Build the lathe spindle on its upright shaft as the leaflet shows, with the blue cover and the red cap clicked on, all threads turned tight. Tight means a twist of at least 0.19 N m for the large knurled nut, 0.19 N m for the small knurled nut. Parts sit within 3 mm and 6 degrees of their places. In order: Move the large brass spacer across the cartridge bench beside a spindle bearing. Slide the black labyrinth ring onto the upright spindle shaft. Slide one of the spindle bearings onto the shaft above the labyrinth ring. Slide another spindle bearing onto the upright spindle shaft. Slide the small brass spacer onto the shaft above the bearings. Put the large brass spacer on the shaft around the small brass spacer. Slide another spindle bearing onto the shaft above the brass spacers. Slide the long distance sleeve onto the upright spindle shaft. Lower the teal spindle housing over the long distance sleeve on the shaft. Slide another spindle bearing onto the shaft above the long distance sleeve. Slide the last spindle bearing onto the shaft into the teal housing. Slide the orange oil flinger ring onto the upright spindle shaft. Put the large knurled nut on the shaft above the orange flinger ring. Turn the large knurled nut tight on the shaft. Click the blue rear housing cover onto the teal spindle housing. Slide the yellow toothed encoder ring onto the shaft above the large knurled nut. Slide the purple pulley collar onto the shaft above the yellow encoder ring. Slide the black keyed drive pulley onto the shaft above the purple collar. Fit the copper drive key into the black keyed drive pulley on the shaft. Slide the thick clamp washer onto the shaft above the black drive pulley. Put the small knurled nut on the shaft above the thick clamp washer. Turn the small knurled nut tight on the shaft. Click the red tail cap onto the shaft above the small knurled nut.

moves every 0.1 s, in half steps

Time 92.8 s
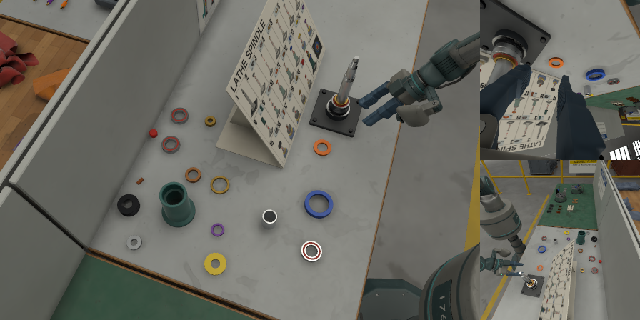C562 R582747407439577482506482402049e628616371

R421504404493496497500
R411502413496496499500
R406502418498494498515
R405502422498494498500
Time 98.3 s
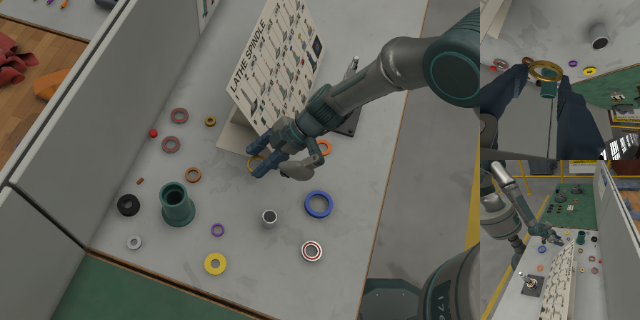C562 R510738368441577475523486404053e577610346

R587434550496492500500
R586436560498494502500
R583440567500496502500
R580444573502496502500
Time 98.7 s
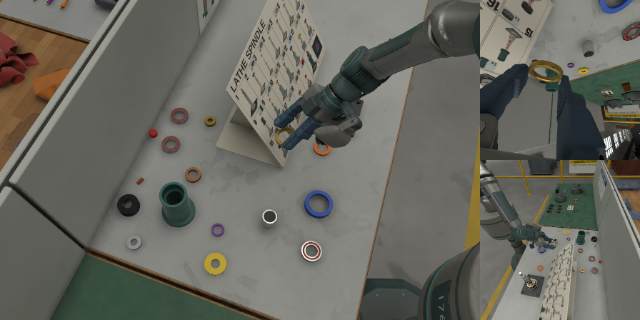C562 R528726382441576472527486405053e592601351

R575446577502496502500
R576448578502496502500
R575448579502496502500
R577448578502496502500
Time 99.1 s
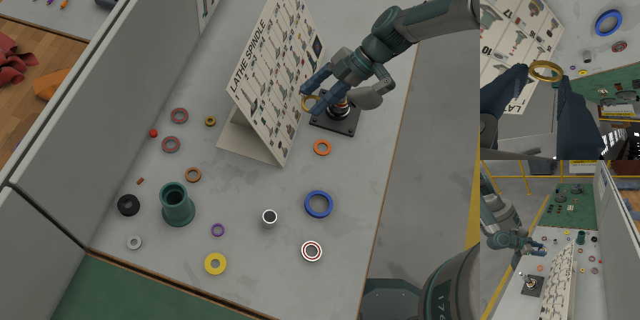C562 R544715399441575471531487406053e605599356

R576452579
R577454578504498501500
R577458580504498501500
R576462580504498503500
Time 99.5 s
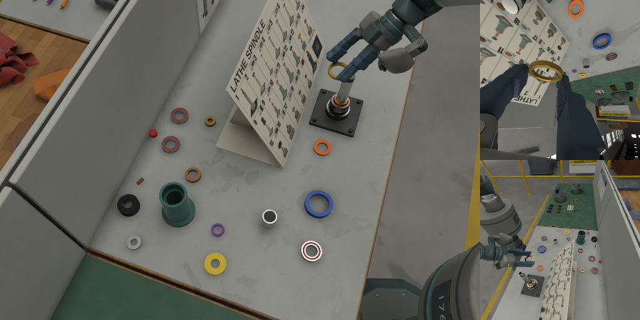C562 R560705417441575471532489406053e616601361

R570476572504498503500
R562488561504498501500
R543510539
R526524522
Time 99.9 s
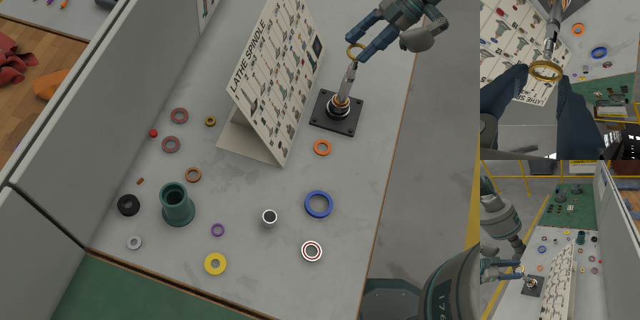C562 R572705429441575471534491406053e623608367

R510518508
hold
hold
R501496496502500500500
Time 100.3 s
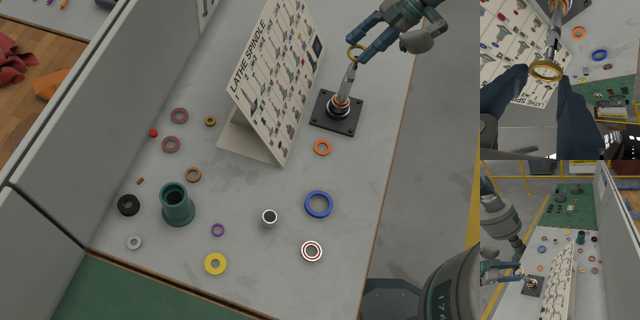C562 R572707430441575472533491406053e623610368

hold
hold
R503514497
R503530497
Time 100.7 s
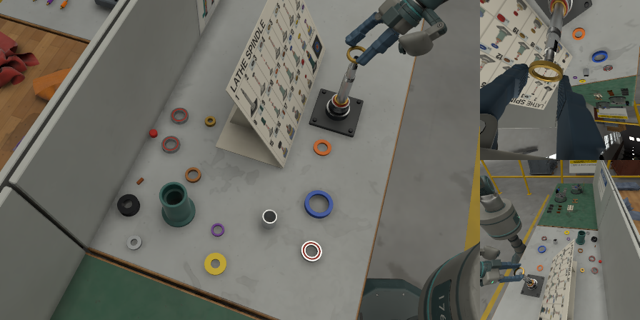C562 R572710430441575472534492406053e623610368

R502546499
R502556498
R503566497
R503570497
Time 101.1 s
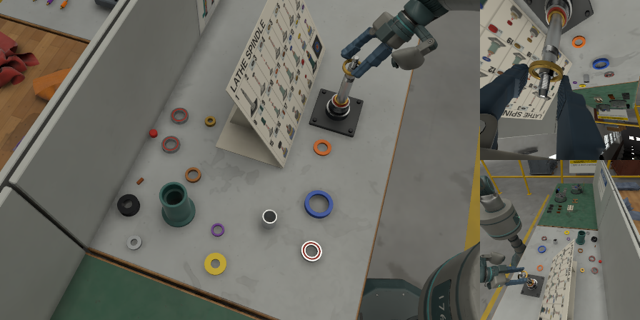C562 R572723430441575472534491406053e623618371

R503572497
R503572497
R501572496
R501572496
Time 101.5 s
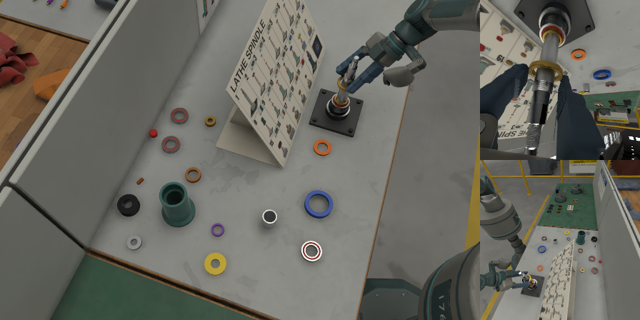C562 R572737430441575472534491406053e622630375

R503566497
R503558497
R502546498
R503538497
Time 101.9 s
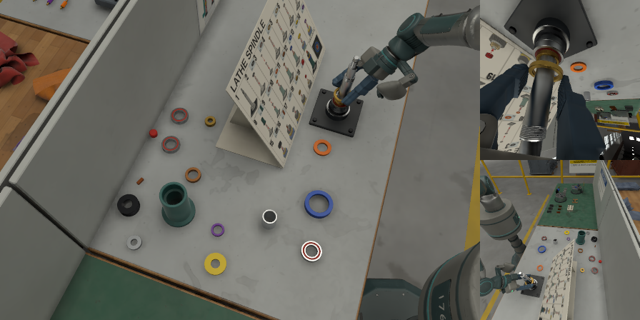C562 R572752430441575472534491406053e622640377

R503528497
R503520497
R502514498
R500510498500500500511
